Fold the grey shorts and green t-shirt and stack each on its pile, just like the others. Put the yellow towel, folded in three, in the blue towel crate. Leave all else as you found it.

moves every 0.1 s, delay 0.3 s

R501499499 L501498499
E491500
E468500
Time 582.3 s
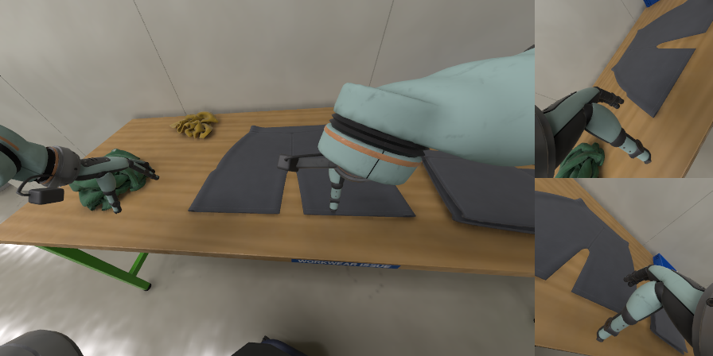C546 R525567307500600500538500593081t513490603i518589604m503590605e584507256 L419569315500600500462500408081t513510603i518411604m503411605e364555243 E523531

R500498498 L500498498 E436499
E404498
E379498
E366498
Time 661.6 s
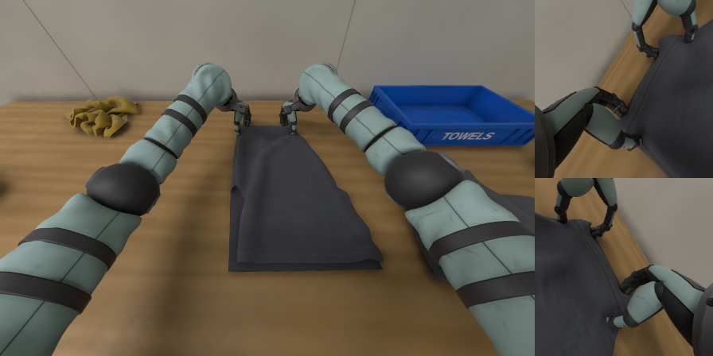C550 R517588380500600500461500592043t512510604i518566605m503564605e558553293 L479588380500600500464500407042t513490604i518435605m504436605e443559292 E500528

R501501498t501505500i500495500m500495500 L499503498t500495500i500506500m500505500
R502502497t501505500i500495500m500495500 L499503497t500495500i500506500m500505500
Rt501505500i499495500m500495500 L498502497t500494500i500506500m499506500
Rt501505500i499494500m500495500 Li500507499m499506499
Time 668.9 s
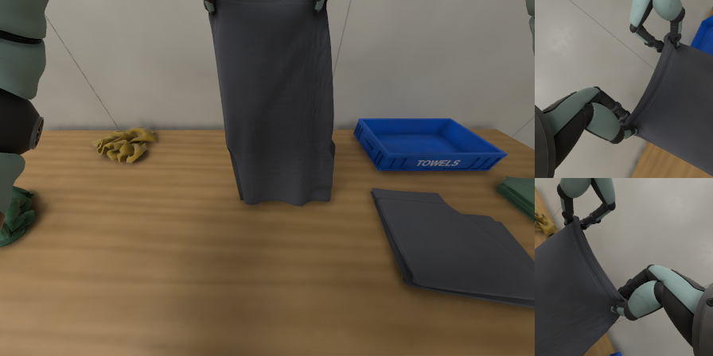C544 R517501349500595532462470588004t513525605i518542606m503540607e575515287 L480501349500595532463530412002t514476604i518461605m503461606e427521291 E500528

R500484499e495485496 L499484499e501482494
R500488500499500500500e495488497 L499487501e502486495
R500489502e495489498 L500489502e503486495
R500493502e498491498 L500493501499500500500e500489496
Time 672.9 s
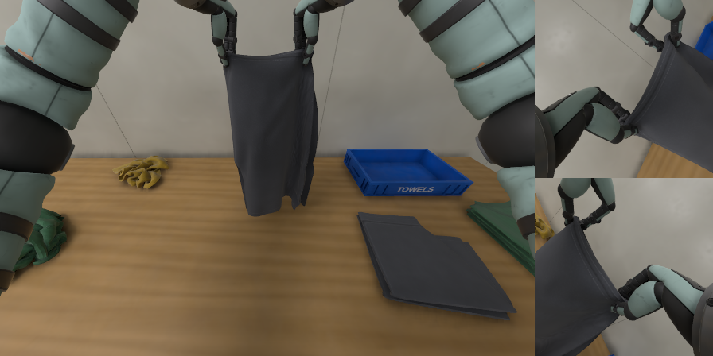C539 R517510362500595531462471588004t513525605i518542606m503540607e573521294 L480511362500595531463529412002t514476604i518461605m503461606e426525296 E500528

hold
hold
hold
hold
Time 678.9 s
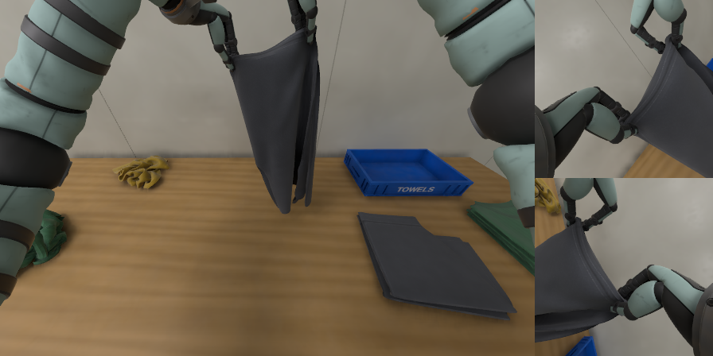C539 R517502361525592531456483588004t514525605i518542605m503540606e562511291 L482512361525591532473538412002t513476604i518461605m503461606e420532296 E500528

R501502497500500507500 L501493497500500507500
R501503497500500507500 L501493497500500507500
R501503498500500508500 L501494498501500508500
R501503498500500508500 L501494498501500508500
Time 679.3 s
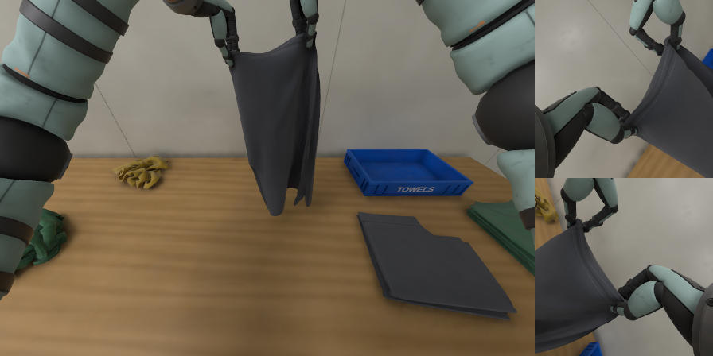C539 R518504361517594531458479588004t513525605i518542605m503540606e565513292 L482510361517593531469535412002t513476604i518461605m503461606e423528296 E500528

R502503498500500508500 L501493498500500507500
R502503498500500508500 L501493498500500507500
R501503498500500508500 L501494498500500508500
R501503498500500507500 L501494498500500508500
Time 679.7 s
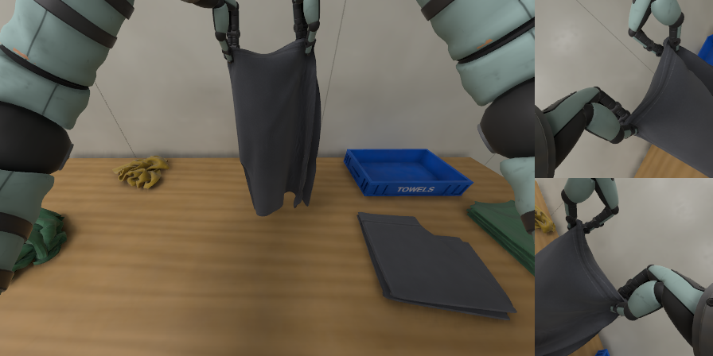C539 R517506361506595531460474588004t513525605i518542605m503540606e570517293 L482508361506595532465532412002t514476604i518461605m503461606e427524296 E500528

R501503498500500507500 L500494498500499507500
R501503498500500508500 L500493498501500507500
R501503498500499508500 L500494498501500507500
R501503498500499507500 L501494497500500507500
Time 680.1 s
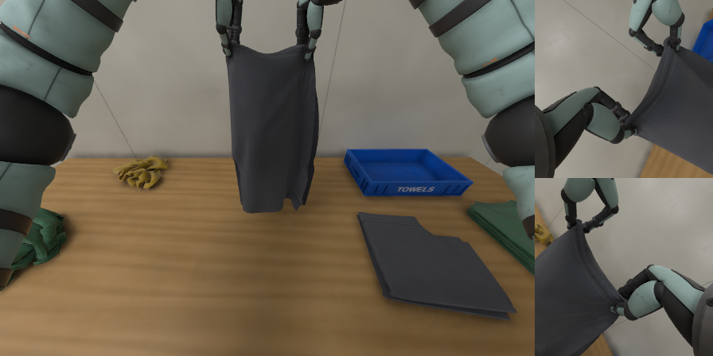C539 R518508361495595531464470588004t513525605i518542605m503540606e575521294 L482506361495595531461527412002t514476604i518461605m503461606e431520295 E500528

R501502498500500506500 L501495498500500507500
R501502498500500505500 L501495498500500505500
R500501498500500505500 L500495498500500504500
R500501498500500504500 L499496498500500504500
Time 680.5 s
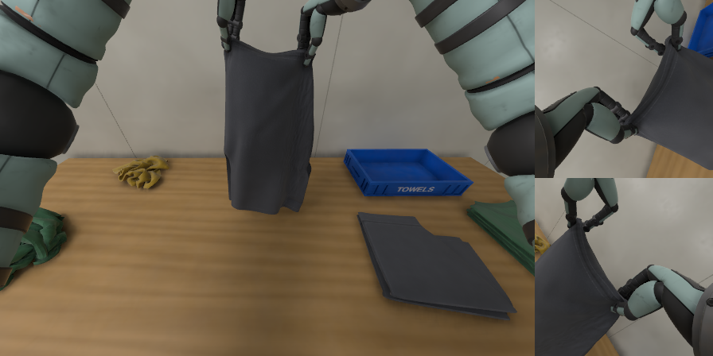C539 R518510361484594530467466588004t513525605i518542605m503540606e579525294 L482504361484594531459523412002t514476604i518461604m503461606e435517294 E500528

hold
hold
hold
hold
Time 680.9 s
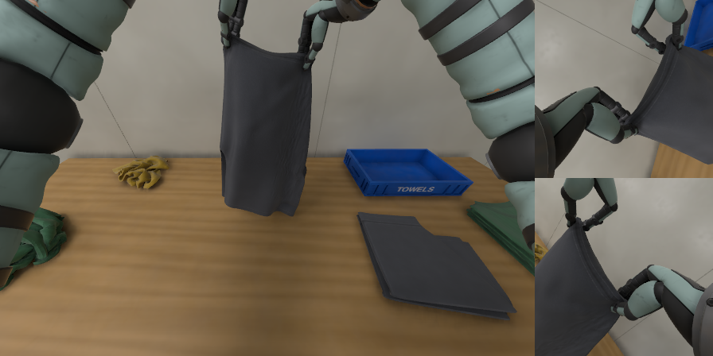C539 R518512361477593530470464588004t513525605i518542605m503540606e582527294 L482503361478592531457519412002t514476604i518461604m503461606e438515293 E500528

hold
hold
hold
hold
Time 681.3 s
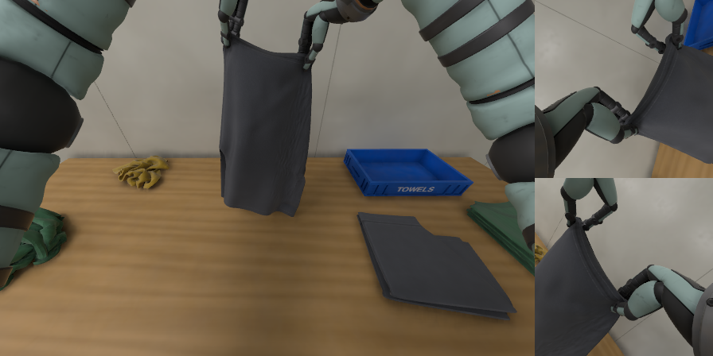C539 R518512361477592530470464588004t513525605i518542605m503540606e582527294 L482503361477592531457519412002t514476604i518461604m503461606e438515293 E500528

hold
R499498499 L499498497
hold
R499498498
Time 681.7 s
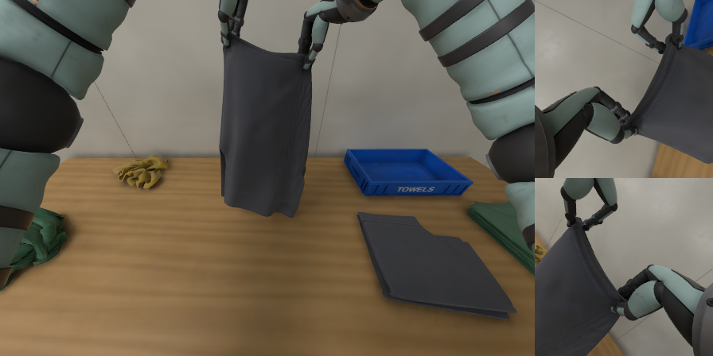C539 R518512361477592530470464588004t513525605i518542605m503540606e582527294 L482503361477592531457519412002t514476604i518461604m503461606e438515293 E500528

R499498498 L499498498
hold
hold
hold
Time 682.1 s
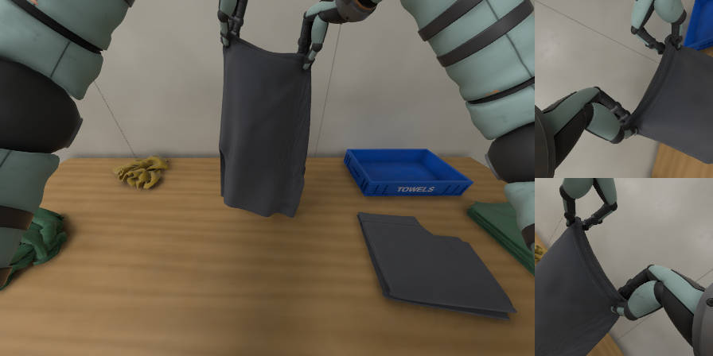C539 R518512361477592530470464588004t513525605i518542605m503540606e581527294 L482503361477592531457519412002t514476604i518461604m503461606e438515293 E500528

hold
hold
hold
hold
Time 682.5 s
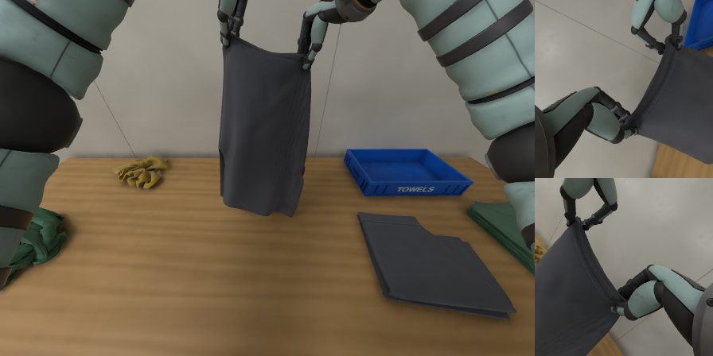C539 R518512361477592530470464588004t513525605i518542605m503540606e581527294 L482503361477592531457519412002t514476604i518461604m503461606e438515293 E500528

B500499500
B500493499
B499483497
B498472496
R509498497501500501500 B497463495
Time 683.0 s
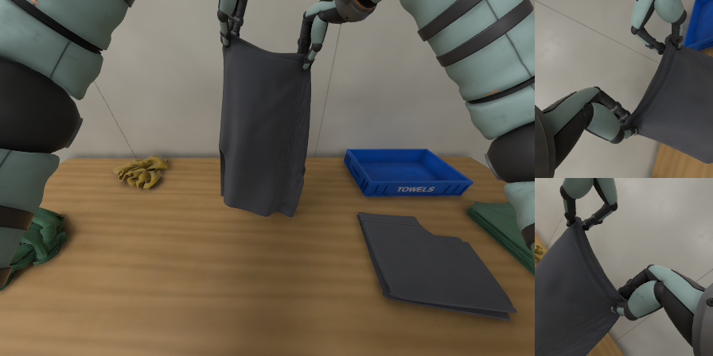C539 R518512361477593530470464588004t513525605i518542605m503540606e581527294 L482503361477592531457519412002t514476604i518461604m503461606e438515293 E500528

B497454493
B496447492
B496442492
B495438491
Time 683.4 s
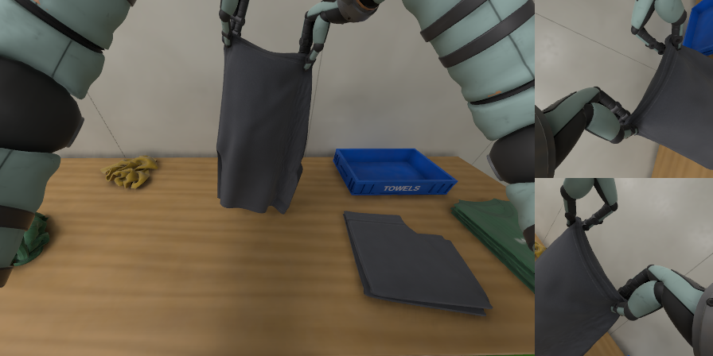C539 R518512361477592531470463588004t513525605i518542605m503540606e580528294 L483503360478592531457519412002t514476604i518461605m503461606e437514293 E500528

B495435490
B495435490
B496436490
B496439491
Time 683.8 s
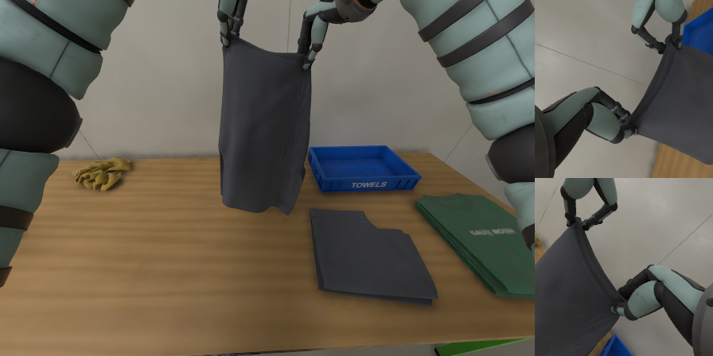C539 R518512361477592531470463588004t513525605i518542605m503540607e582528294 L482503361477592531457519412002t514476604i518461605m503461606e438515293 E500528

B496444492
B496451493
B497459494
B498467495
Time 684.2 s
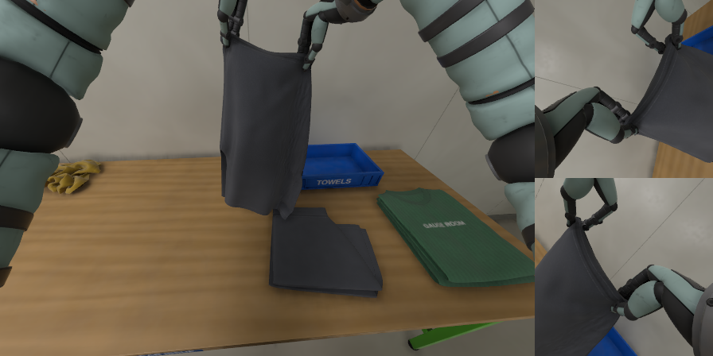C539 R518512361476592531470463588004t513525605i518542605m503540607e577528295 L482503361477592531457519412002t514476604i518461605m503461606e433515293 E500528

B498477496
B499487498
hold
hold
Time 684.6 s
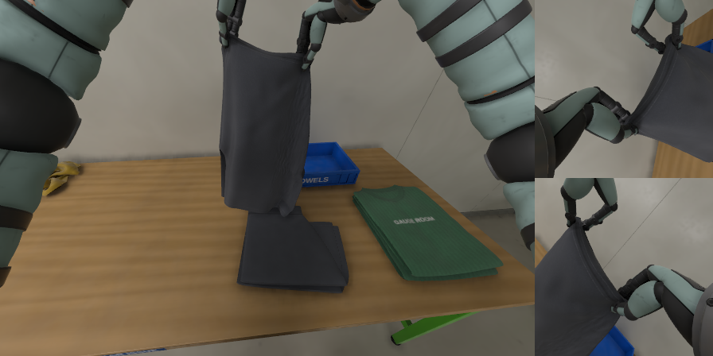C539 R517512361476592531470463588004t513525605i518542605m503540607e578527295 L481503361477592531457519412002t514476604i518461605m503461606e435515293 E500528

hold
hold
hold
hold
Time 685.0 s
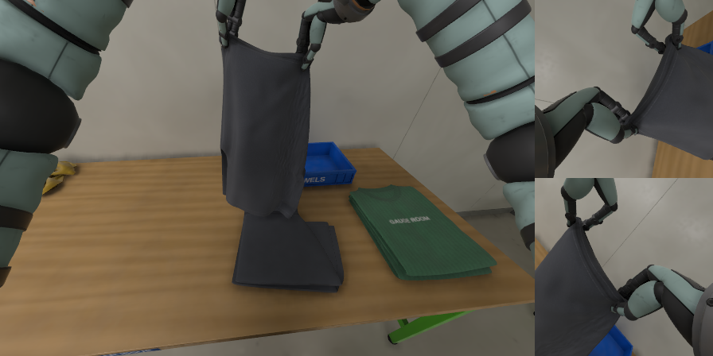C539 R517512361477592531470463588004t513525605i518542605m503540607e581527294 L481503361477592531457519412002t514476604i518461605m503461606e437515293 E500528

hold
hold
hold
hold
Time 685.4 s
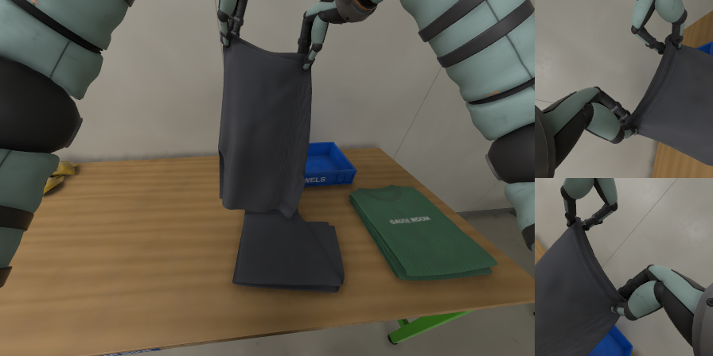C539 R518512361477592531470463588004t513525605i518542605m503540607e581528294 L482503361477592531457519412002t514476604i518461605m503461606e437515293 E500528

hold
hold
hold
hold
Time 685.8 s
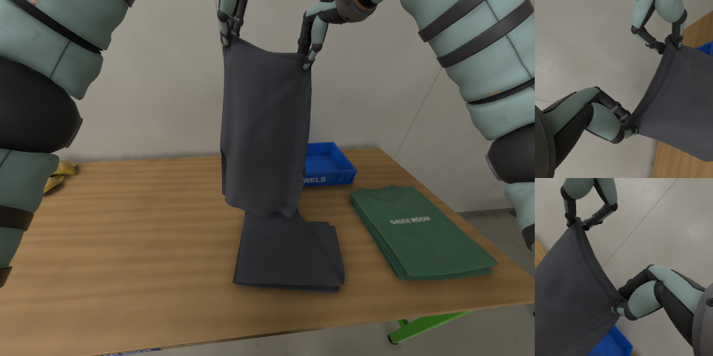C539 R518512361477592531470463588004t513525605i518542605m503540607e582528294 L482503361477592531457519412002t514476604i518461605m503461606e438515293 E500528

hold
hold
hold
hold
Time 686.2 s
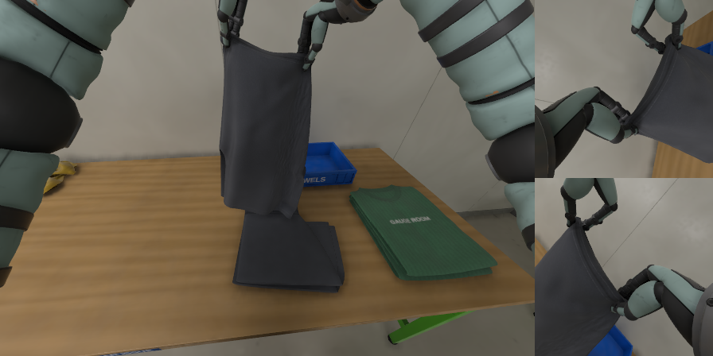C539 R518512361477592531470463588004t513525605i518542605m503540607e582528294 L482503361477592531457519412002t514476604i518461605m503461606e438515293 E500528

hold
hold
hold
hold
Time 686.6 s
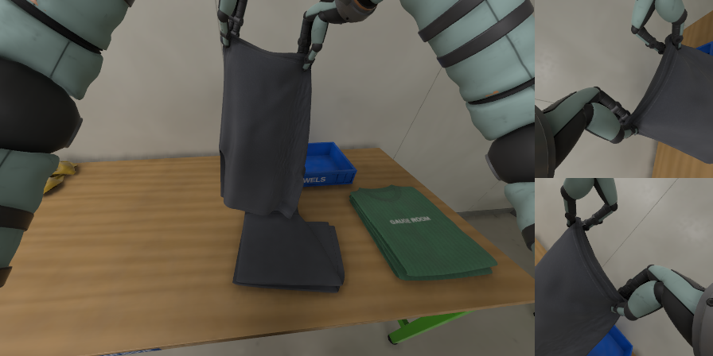C539 R518512361477592531470463588004t513525605i518542605m503540607e582528294 L482503361477592531457519412002t514476604i518461605m503461606e438515293 E500528

hold
hold
hold
hold
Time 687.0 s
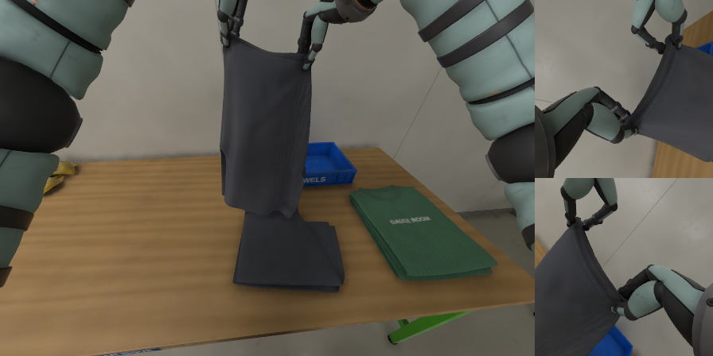C539 R518512361477592531470463588004t513525605i518542605m503540607e582528294 L482503361477592531457519412002t514476604i518461605m503461606e438515293 E500528

hold
hold
hold
hold
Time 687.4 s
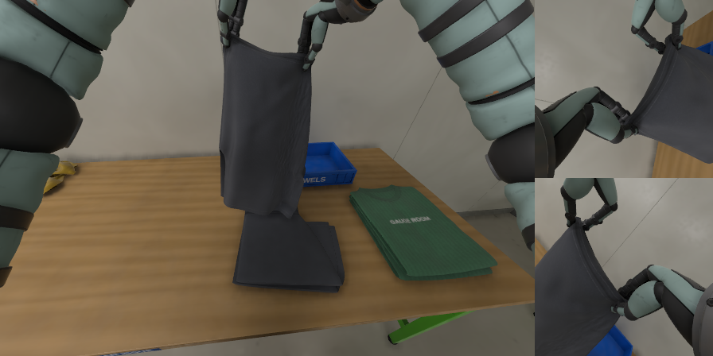C539 R518512361477592531470463588004t513525605i518542605m503540607e582528294 L482503361477592531457519412002t514476604i518461605m503461606e438515293 E500528

hold
R504498504501500500500 L504498504501500500500
R509498511502501500500 L509499511502501500500
R513499514503501500500 L512499514503501500500
R514499515504501500500 L513499515504501500500
R514499514505502500500 L514499514505501501500
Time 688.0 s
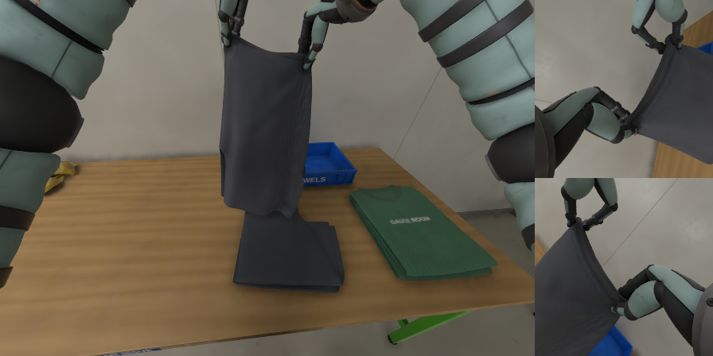C539 R518512362477592531470463588004t513525605i518542605m503540607e582528294 L483503362478592531457520412002t514476604i518461605m503461606e439514293 E500528

R515498514505502500500 L515499514505501500500
R515498513505502500500 L514499513505502500500
R515500512506502500500 L514499512506502500500
R513500509506502500500 L513501510507502500500
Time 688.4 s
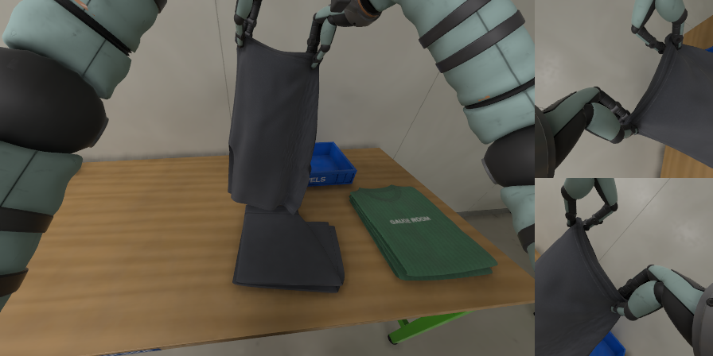C539 R524512369478590536471458586004t513525605i518542605m503540607e582530294 L488503369477590536456524414002t514476604i518461605m503461606e447514292 E500528

R510500506506502500500 L510501506507502500500
R506500503506502500500 L505501503505501500500
R502501499504501500500 L502502499504501499500
R500504493501500499500 L499505492501501499500
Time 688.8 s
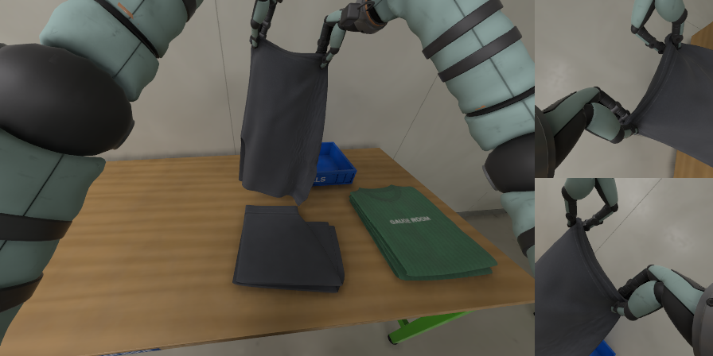C539 R531513376479587544474452583004t513525605i518542605m503540607e585533294 L495504376478587544453530417002t514476604i518461605m503461606e454514291 E500528

R499507488499500499500 L498509487498500499500
R499511483497500499500 L498513482497499499500
R499513479496499499500 L498515478497499499500
R499514477497499498500 L498516476497500498500
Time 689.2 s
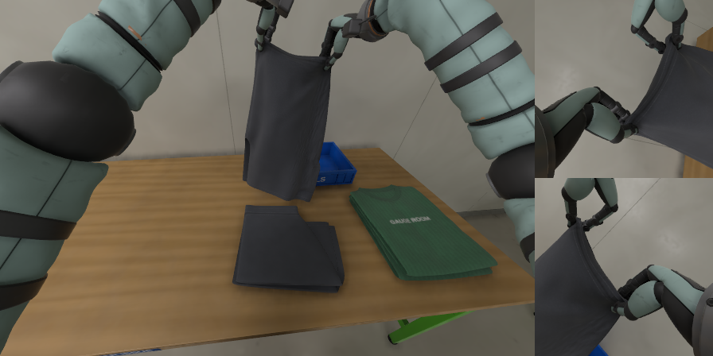C539 R533514376480585549475447581004t513525605i518542605m503540607e588535294 L497506377480585549452535419002t514476604i518461605m503461606e451517293 E500528

R499514476497499498500 L498516476496500498500
R499512478496499498500 L498515478496499498500
R498510480496499498500 L497513479496499498500
R497510481496500498500 L496512480496499498500
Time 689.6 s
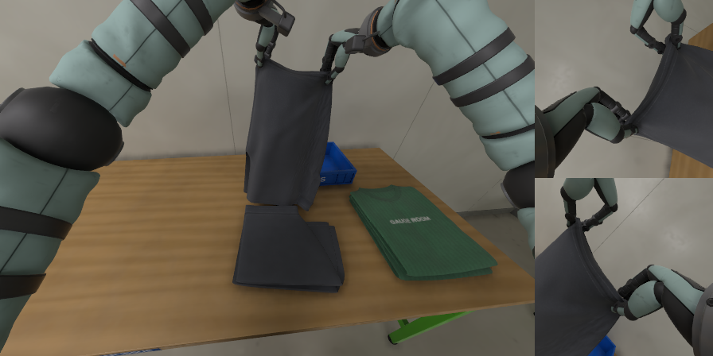C539 R533521368481587545473451583004t513525605i518542605m503540607e594538291 L497513368481587545454533418002t514476604i518461605m503461606e442523297 E500528

R497509481496500498500 L496512481496499498500e486505500
R496508480496499498500 L495511481496500497500
R495507480497499497500 L495511480496500497500
R495507481497499497500 L494511481496499498500
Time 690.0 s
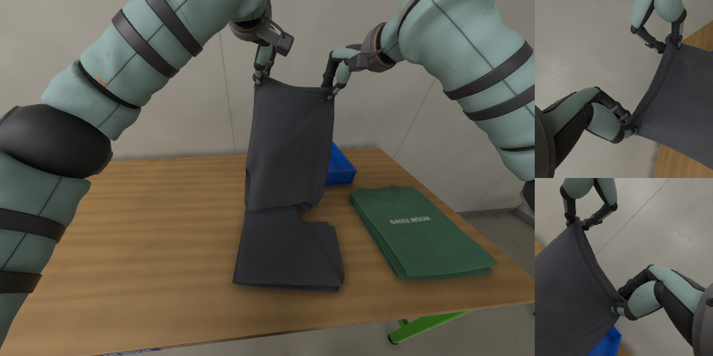C539 R533527359484590540471457585004t513525605i518542605m503540607e598539289 L496520360483590541456530416002t514476604i518461605m503461606e436527298 E500528

R495507482497499498500 L494510482496499498500
R495506484497500498500 L495509483496500498500
R495505485497500498500 L494507484497500498500
R495504486497499498500 L495506486497500498500
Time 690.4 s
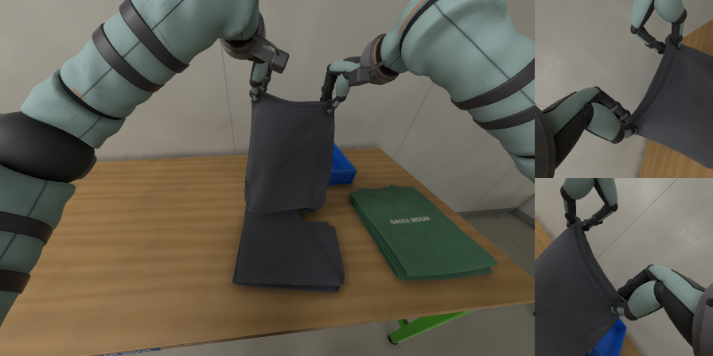C539 R532531352486592536469461587004t513525605i518542605m503540607e601539287 L495525352486592537457528414002t514476604i518461605m503461606e429529298 E500528

R495503487497499498500 L495506488
R496502489 L496505489498499499500
R497501491498500499500 L496503490498499499500
R498500494
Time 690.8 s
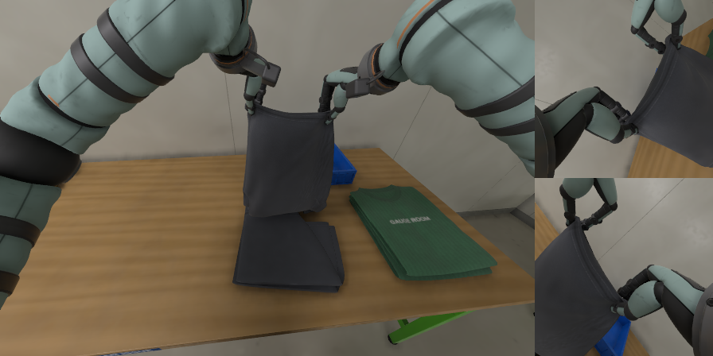C539 R530535345489594532467466588004t513525605i518542605m503540606e602537286 L493530345489594532458525412002t514476604i518461605m503461606e424530297 E500528

L499499497
hold
hold
hold
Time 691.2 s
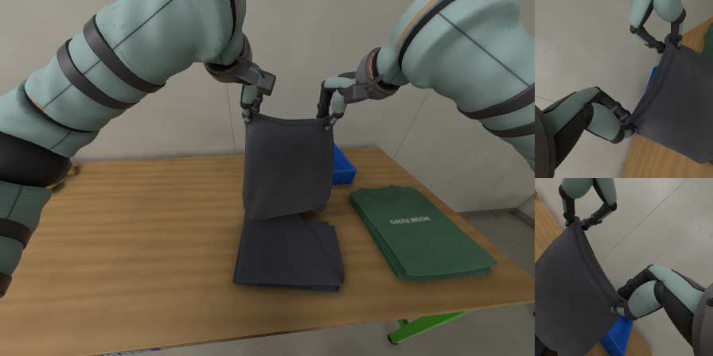C539 R528536341491595529467469589004t513525605i518542605m503540606e602536286 L492532342490595530459523412002t514476604i518461605m503461606e421530296 E500528

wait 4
R499498498 L499499498
R498500495 L498501495499500499500
R497502491499500499500 L496504492498500498500
R496503489498500499500 L495506489498500498500
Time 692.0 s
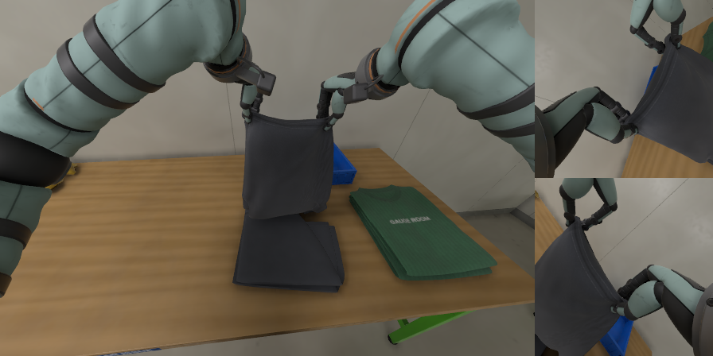C539 R528536341491595529467470589004t513525605i518542605m503540606e602536286 L492533342490595529459523412002t514476604i518461605m503461606e421530296 E500528

R495504487497499498500 L495507487498500498500
R495505485497499498500 L495508486497500498500
R495506484497500498500 L494510484496500498500
R494507483496500498500 L494511482496500498500
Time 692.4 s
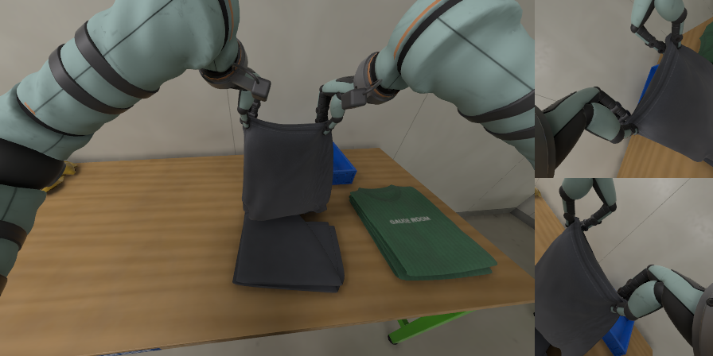C539 R527538339492596528466471590004t513525605i518541605m503540606e603536285 L490535339492596527460522411002t514476604i518461605m503461606e419531296 E500528

R494508482496500498500 L494511482496500498500
R495509481496500497500 L494512482496500498500
R495509481496499497500 L495512481495500497500
R495508481496499498500i497479489 L495511481495500497500e491509498
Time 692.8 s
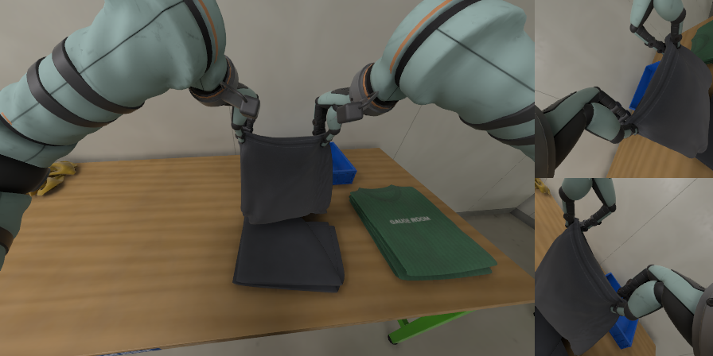C539 R525542332495597523465477591004t513524605i518541605m503540606e603534285 L488540332495597523460519410002t514476604i518461605m503461606e413532294 E500528

R496509481495500498500 L495511481496500498500e492508498
R496509481495500498500 L496511482496500499500
R496509480496500499500 L496511481496500499500
R497510480496500500500 L496511480496500499500
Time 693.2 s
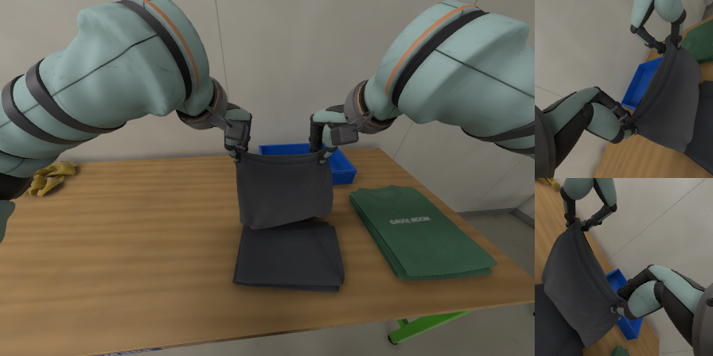C539 R523547324498598518463483592004t513524605i518541605m503540606e603532284 L486546324499599516461515409002t514476604i518461605m503462606e408534293 E500528

R497510480496500500500 L497511480495500500500
R497510481496500500500 L497511481496500501500
R497510481496500500500 L497511481496500500500
R498510481496500500500 L498510481496500500500
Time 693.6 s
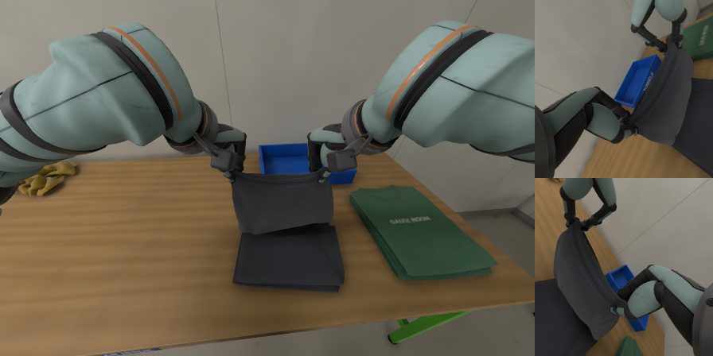C539 R522552316500599511463489592004t513524605i518540605m503540606e603530284 L485552316501599511461511408002t514476604i518461604m503462606e404535290 E500528

R498510482496500500500 L498509482496500500500
R499509484496500500500e499504502 L499508484496500500500
R499507485497499500500 L499506486497500500500
R499506488497499500500 L499505488498500500500
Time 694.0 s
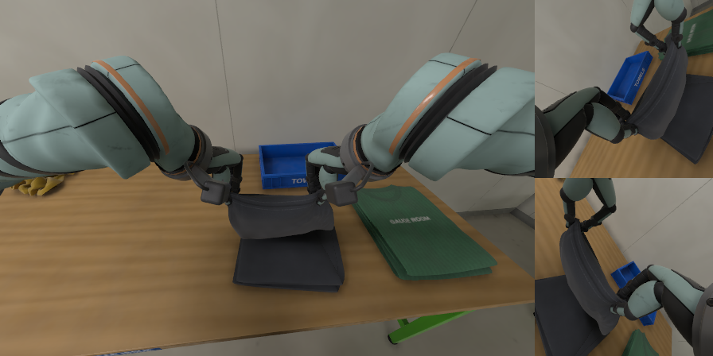C539 R521557307500600506464494593004t513524605i518540605m503539606e603529283 L484558308501600505461505408002t514476604i518461604m503462606e402534289 E500528

R499504490 L499504490498500500500
R500502493 L499501493
R500499497499500500500
hold
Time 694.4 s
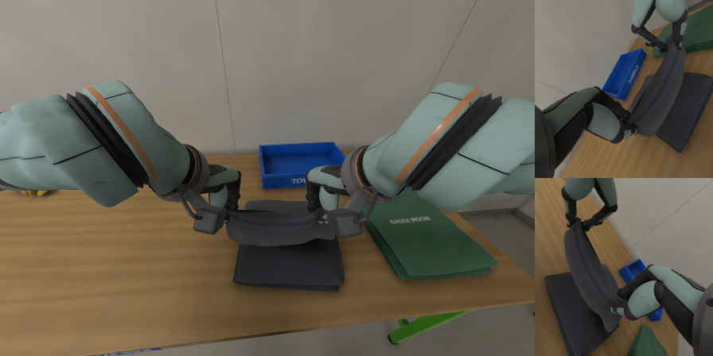C539 R520561301500600501463499593004t513524605i518540605m503539606e603529283 L483561302501600501461501408002t514476604i518461604m503462606e401533288 E500528

hold
hold
hold
L500498499
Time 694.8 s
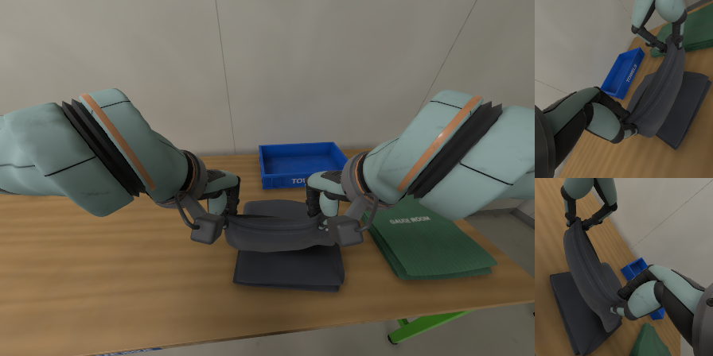C539 R520562300500600500463500593004t513524605i518540605m503539606e603529283 L483562300501600500461500408002t514476604i518461604m503462606e401533288 E500528

L501498500
hold
hold
L500499498
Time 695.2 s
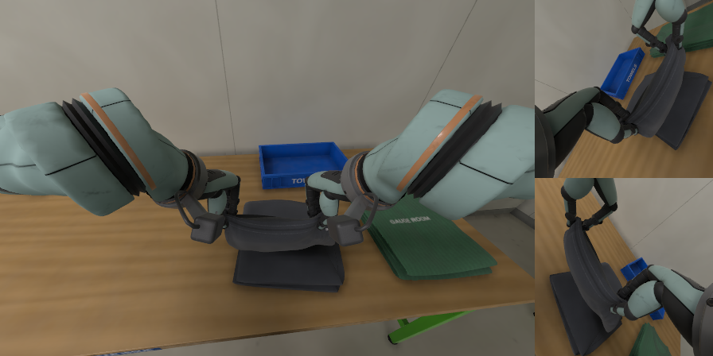C539 R520562300500600500463500593004t513524605i518540605m503539606e603529283 L483562300501600500461500408002t514476604i518461604m503462606e401533288 E500528

Le501505502
hold
hold
hold
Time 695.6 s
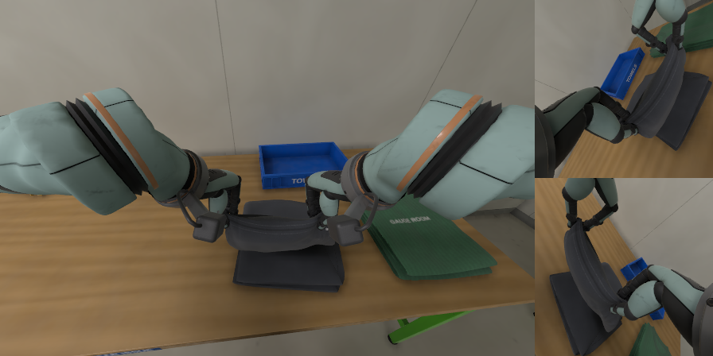C539 R520562300500600500463500593004t513524605i518540605m503539606e603529283 L483562301501600500461500408002t514476604i518461604m503462606e401533288 E500528

R502496498 L502495498
R504493498 L504492498
R507490498 L507490498
R508488498 L508489498
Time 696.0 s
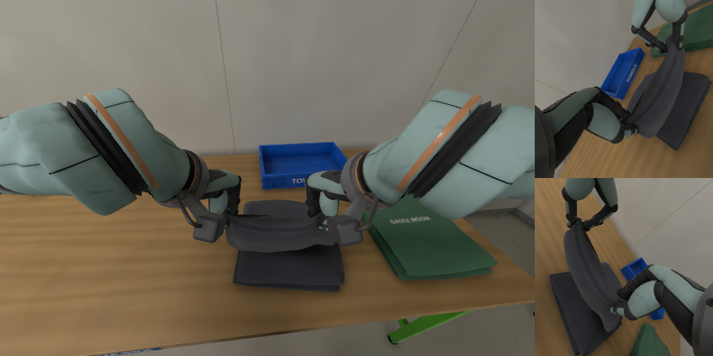C539 R520562300500600500463500593004t513524605i518540605m503539606e603529283 L483562301501600500461500408002t514476604i518461604m503462606e401534289 E500528

R509487498 L509488498
R510486498 L510487497
R510486498 L510486497
R510486497500501499500 L510486498
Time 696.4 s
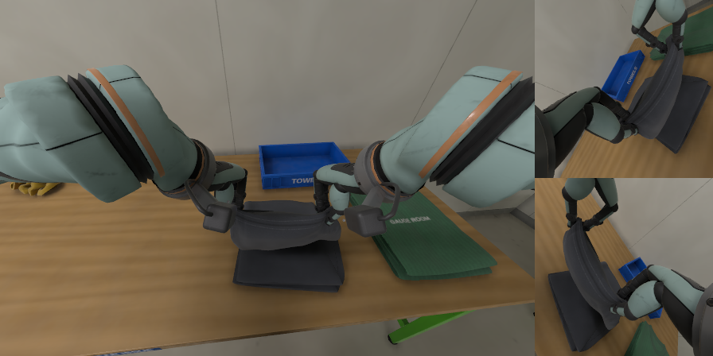C539 R523558300500600500463500593004t513524605i518540605m503539606e605528281 L486558300501600500461500408002t514476604i518461604m503462606e404530289 E500528

R510486497 L510486498500500501500
R510486498 L509486498
R510486498 L509486497
R509486498 L509486497e511494502
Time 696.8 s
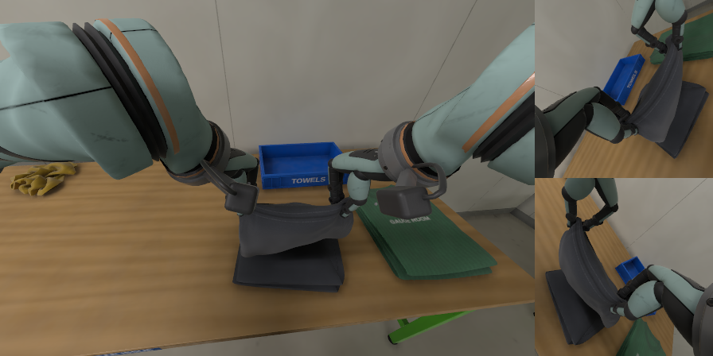C539 R528553299500600500464500593004t513524605i518540605m503539606e609526276 L491553300500600500461500408002t514476604i518461604m503462606e409525290 E500528

R508487498 L509487498e512496503
R508488498 L508488498
R507490498 L506490498
R505492498 L505493498
